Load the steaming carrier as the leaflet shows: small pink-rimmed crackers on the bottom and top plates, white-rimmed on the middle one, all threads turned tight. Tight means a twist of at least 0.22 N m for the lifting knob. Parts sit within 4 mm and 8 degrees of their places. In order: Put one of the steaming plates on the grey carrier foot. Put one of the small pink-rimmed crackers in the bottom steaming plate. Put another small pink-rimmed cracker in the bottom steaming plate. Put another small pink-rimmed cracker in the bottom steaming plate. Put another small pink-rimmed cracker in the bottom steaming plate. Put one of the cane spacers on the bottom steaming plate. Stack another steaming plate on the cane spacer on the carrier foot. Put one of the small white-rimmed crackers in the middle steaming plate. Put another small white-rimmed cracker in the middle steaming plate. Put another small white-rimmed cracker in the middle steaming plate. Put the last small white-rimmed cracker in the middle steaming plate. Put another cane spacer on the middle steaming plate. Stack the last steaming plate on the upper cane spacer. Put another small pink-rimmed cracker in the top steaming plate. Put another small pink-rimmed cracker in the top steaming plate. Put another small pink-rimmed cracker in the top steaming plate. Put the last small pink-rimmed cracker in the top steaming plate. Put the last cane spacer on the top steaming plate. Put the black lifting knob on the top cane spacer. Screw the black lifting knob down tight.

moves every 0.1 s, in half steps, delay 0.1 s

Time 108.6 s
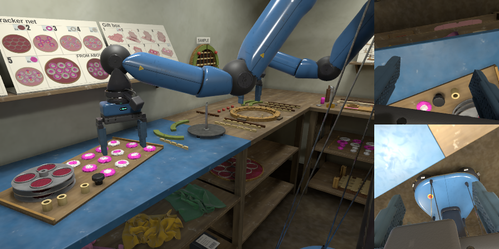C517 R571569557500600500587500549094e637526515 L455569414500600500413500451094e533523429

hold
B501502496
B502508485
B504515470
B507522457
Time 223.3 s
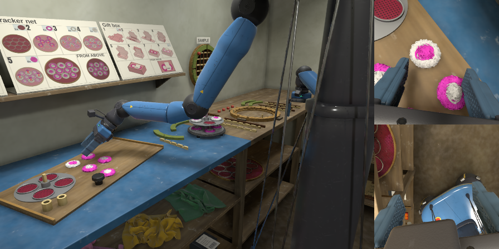C517 R647598590500600501591500458094e651555512 L389604497430567476464496593073e506556483

L486498473492504503500
L497498492498502502500
hold
hold
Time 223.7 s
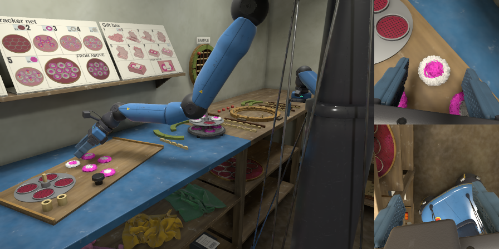C517 R647598590500600500591500458094e651555512 L387604492428564475467500594073e504555482

L482520493
L465538488500500500497
L467540488
L478534493
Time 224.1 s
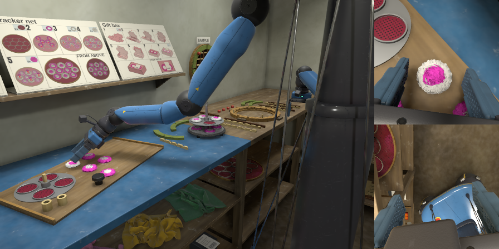C517 R647598590500600501591500458094e651555512 L381610490428564475467500594073e497551482

L490520497
hold
L500498498500500500497
hold
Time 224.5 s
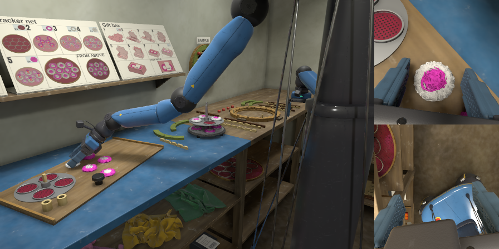C517 R647598591500600500591500458094e651555512 L380613489428564475467500594067e495549483

L500500500500500500497
hold
L500500500500500500497
hold
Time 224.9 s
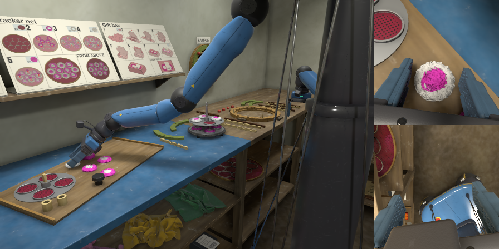C517 R647598590500600500591500458094e651555512 L380613489428564475467500594061e495549483

L500498500500500500497
hold
L500498500500500500497
hold
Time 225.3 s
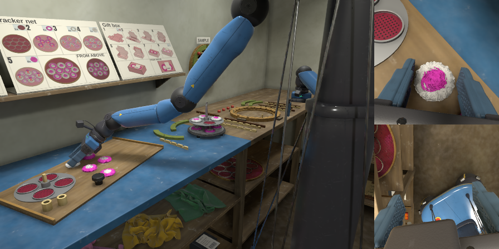C517 R647598590500600501591500458094e651555512 L380613489428564475467500594055e495549483

L500500500500500500497
hold
hold
L502496500
L504474506500502500497
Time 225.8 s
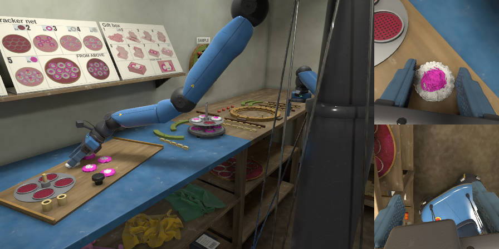C517 R647598590500600501591500458094e651555512 L380613489428564475467500594055e495549483

L509454519500504500500
L525454550500510502500
L543466581498516502500
L554476596498520502500
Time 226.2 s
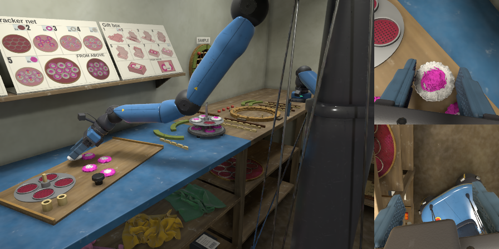C517 R647598590500600501591500458094e651555512 L382605495426564478471500596055e500553483

L558480596498520502500
L560486592500520502500
L565486588500520502500
L571488585498522500500
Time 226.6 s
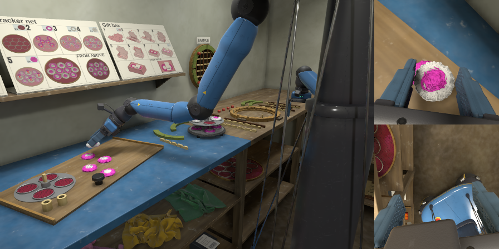C517 R647598591500600500591500458094e651555512 L397600518423563490487501599055e514559486

L573488583498522500500
L577488579500522502500
L581490575500522502500
L584490571500522502500
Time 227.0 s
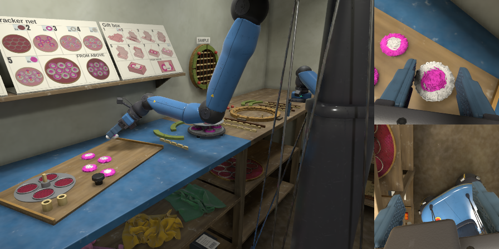C517 R647598591500600500591500458094e651555512 L414598536421562502504502600055e525562485

L586490568500522502500
L590490564500524500500
L592490562500524500500
L595490558500524500500
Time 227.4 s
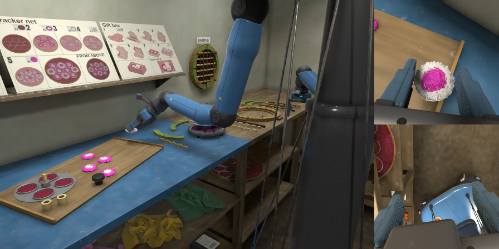C517 R647598591500600500591500458094e651555512 L434595550422561515521502598055e534565482

L597490554500524500500
L601490548500526500500
L603490545500526500500
L604490541500526500500
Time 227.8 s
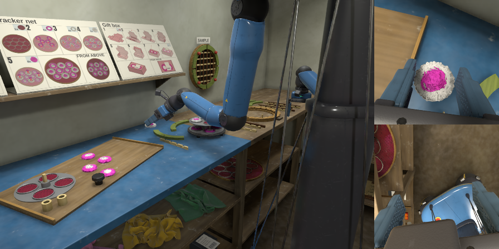C517 R647598591500600500591500458094e651555512 L456593561426561529539503592055e541566476

L606490537500528500500
L606492533500528500500
L608492529500528498500
L611494523500530498500
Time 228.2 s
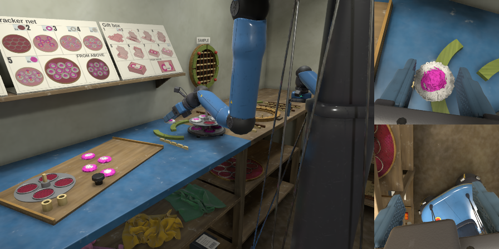C517 R647598591500600500591500458094e651555512 L479591569434561543557503582055e546567468

L611494521500532498500
L613494517500532496500
L613496513500532496500
L612500509498532496500
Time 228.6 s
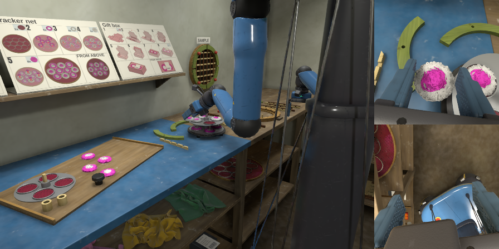C517 R647598590500600500591500458094e651555512 L504590573446562557574502567055e547566460

L608500507498530496500
L590502504500526496500
L568504500500520496500
L538502500498512496500
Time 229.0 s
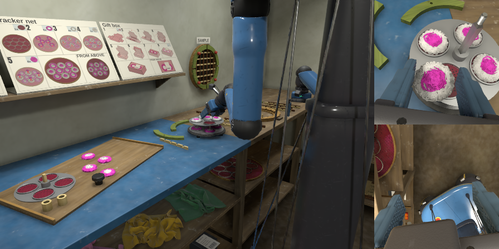C517 R647598590500600500591500458094e651555512 L525590574461563566586501550055e546566455

L512500501
hold
hold
L491508513
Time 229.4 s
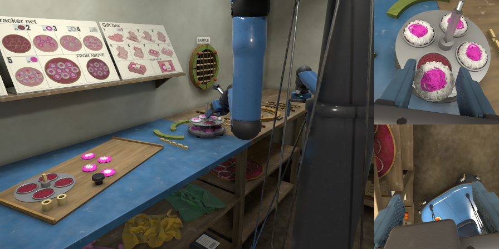C517 R647598591500600500591500458094e651555512 L529590574464564567588500547055e545566455

L484516527
L482522531
L486526525
L493522514502500500500
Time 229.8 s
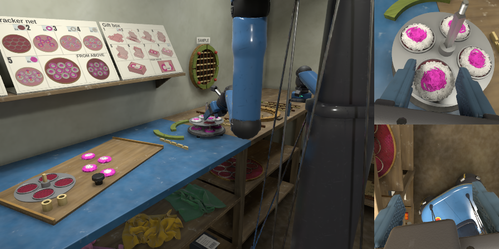C517 R647598590500600501591500458094e651555512 L526593578464565567588500547055e546566460

L498516502502500500509
L500510498
hold
hold
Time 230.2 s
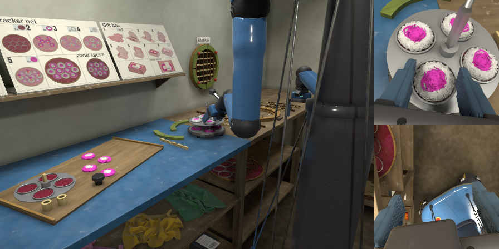C517 R647598590500600501591500458094e651555512 L525597580464564568588500547061e546566461

hold
hold
L497476488500498500500
L488456475500492500500
L450466471498482500500
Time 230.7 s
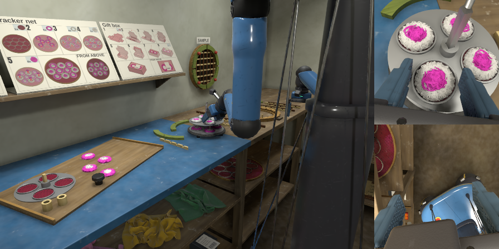C517 R647598591500600500591500458094e651555512 L525595579463564568588500548064e546566460

L408486472498470500500
L390498471498464502500
L388504467498464502500
L388506463498464500500
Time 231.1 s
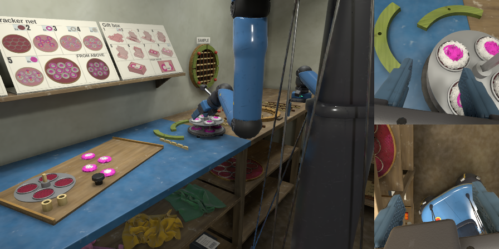C517 R647598590500600501591500458094e651555512 L508591573451565559577500564064e547566460

L390506457498464502500
L393506451498466502500
L395508445498466502500
L397508441500464502500
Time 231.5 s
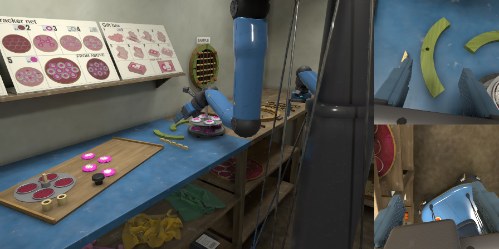C517 R647598590500600501591500458094e651555512 L481592562436565541556502583064e547567465

L402510438500464502500
L406510432498466502500
L408508428498466502497
L413508424498468502500
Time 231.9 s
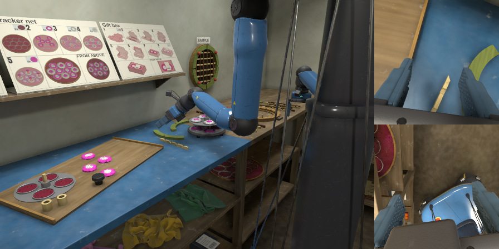C517 R647598591500600501591500458094e651555512 L460594549427565523533503595064e545567469

L417508421498468502500
L419508415498466502497
L423508411498468502500
L430508409500468502497
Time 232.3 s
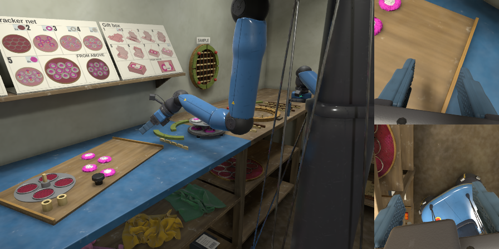C517 R647598590500600501591500458094e651555512 L442596531424564504509504600058e542566472

L434508406500468502500
L438508402498468502497
L440508400498470502500
L446508398498470502500
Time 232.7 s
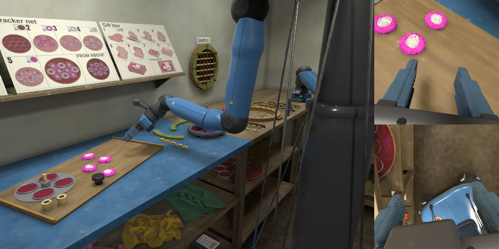C517 R647598590500600501591500458094e651555512 L427598510424564486486504599052e537566473

L450506397500470502500
L455506395500470502500
L459506393498470502500
L465506392498472502500
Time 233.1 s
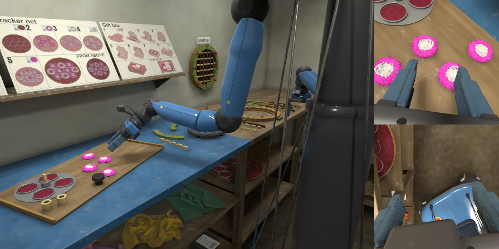C517 R647598590500600501591500458094e651555512 L417600488428563470464504593052e531565474

L469508390500472502500
L473506388500472502500
L477506388500472502500
L479506388502474502500
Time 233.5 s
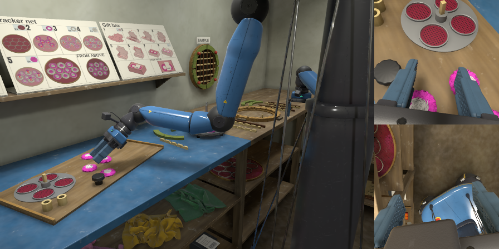C517 R647598591500600500591500458094e651555512 L411601467435562457448504585052e527564472

L483506387502474502500
L487506389502474504500
L491506395502476504500
L496504412502480502500
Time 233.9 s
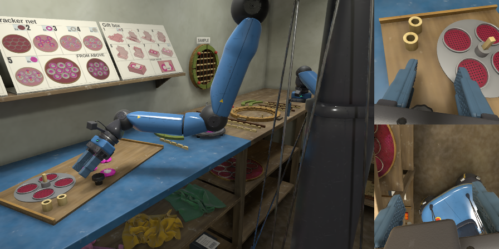C517 R647598590500600501591500458094e651555512 L406603442443562446432502573052e520563469

L498502434502486502500
L498502464500492502500
L499498488
L500498500
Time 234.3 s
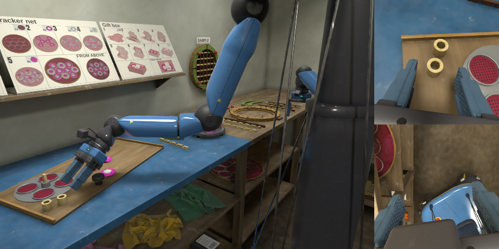C517 R647598590500600501591500458094e651555512 L406604427448561440424500565052e516561466

hold
L498504498
L489518485
L478532473500500500484
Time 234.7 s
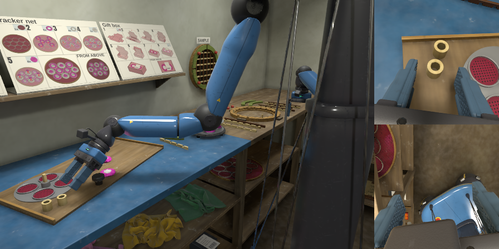C517 R647598591500600500591500458094e651555512 L405604427448561440424500565052e515561466

L478538475
L483534483
L493520492
hold
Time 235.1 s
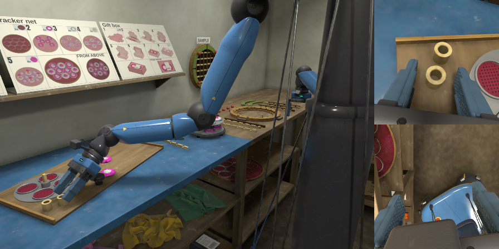C517 R647598590500600501591500458094e651555512 L401611422449561440424500565044e509559464

hold
L502498500500500498486
hold
hold
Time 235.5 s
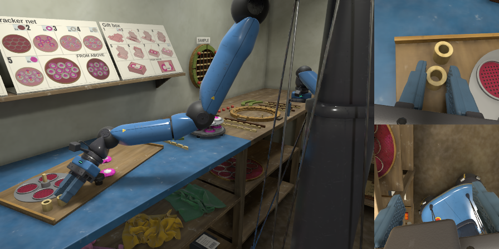C517 R647598591500600501591500458094e651555512 L401612422449561440424501565026e509559464

hold
L500496502
L499478510500502500500
L500462526500504498500
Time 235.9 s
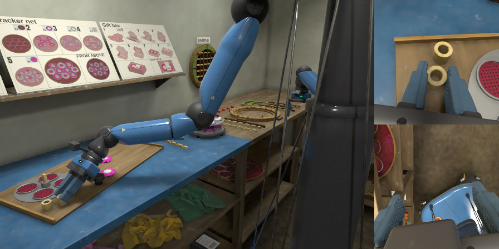C517 R647598590500600501591500458094e651555512 L401610423449562440424501566026e509559464

L502466562498508494500
L502480596499510492500
L503488610497512492500
L505490611496514494500
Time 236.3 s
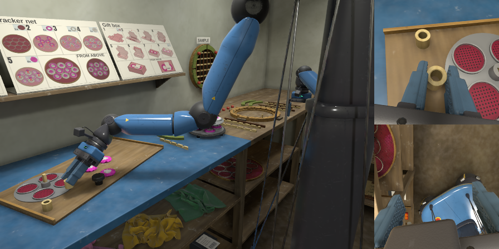C517 R647598590500600501591500458094e651555512 L402605441448563443430505571026e512560470

L507488611496514494500
L509486609496514496500
L513484609496514496500
L517482609498514496500
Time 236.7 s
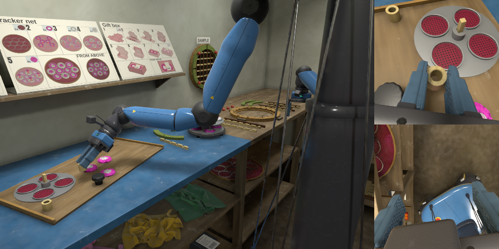C517 R647598590500600501591500458094e651555512 L403602462444563446437510577026e513560475

L519480607498514498500
L521480608496512500500
L525478606496512500500
L530476604498514500500
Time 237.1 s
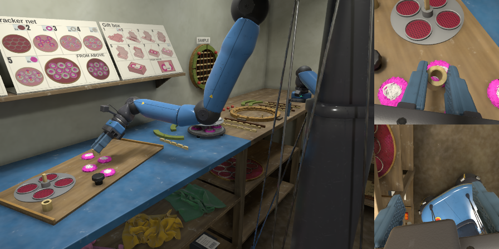C517 R647598590500600501591500458094e651555512 L408598486440563450445513582026e516560481

L534476602498514502500
L538476603498514502500
L542476601500514502500
L544474597500514502500
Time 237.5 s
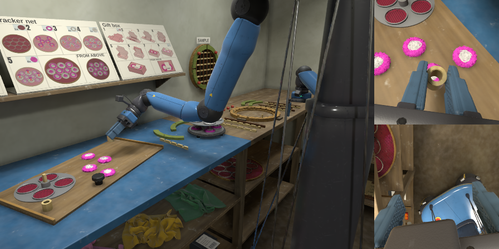C517 R647598590500600500591500458094e651555512 L418592512434561457455513588026e520560488

L548474595500514502500
L552474595500514504500
L556474592502514504500
L559474588502514502500
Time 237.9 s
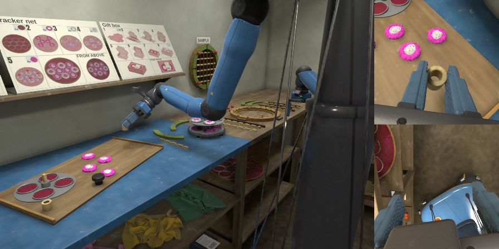C517 R647598591500600500591500458094e651555512 L429586533428559464464512593026e524560494

L563474586502514502500
L567474584502514502500
L571474583504514502500
L575474579504514502500
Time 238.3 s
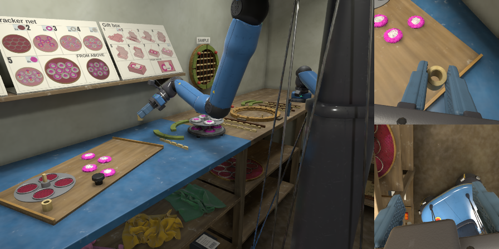C517 R647598591500600500591500458094e651555512 L444581552423558474474510596026e529559499

L577474575504514502500
L580476573504514502500
L584478567504516502500
L588478564504516500500
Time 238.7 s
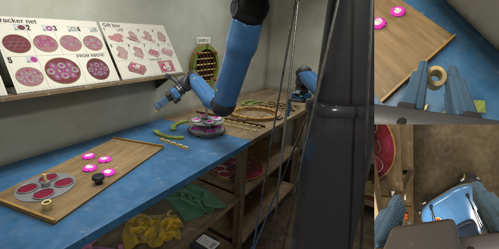C517 R647598591500600500591500458094e651555512 L460576566420558483484507598026e533559502

L590480560504516500500
L593482558504516500500
L597484554506516498500
L599484550506516496500
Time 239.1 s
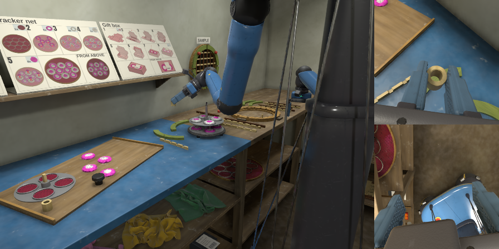C517 R647598590500600500591500458094e651555512 L481572579418557494496504600026e539558505

L601488544504518496500
L604490539502518496500
L604494535502518496500
L600496530502518496500
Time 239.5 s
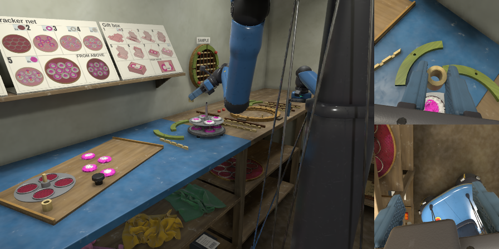C517 R647598591500600500591500458094e651555512 L503569588420559507509501600026e547557507

L587500521500516496500
L567502514500512496500
L536502506500506498500
L510500501
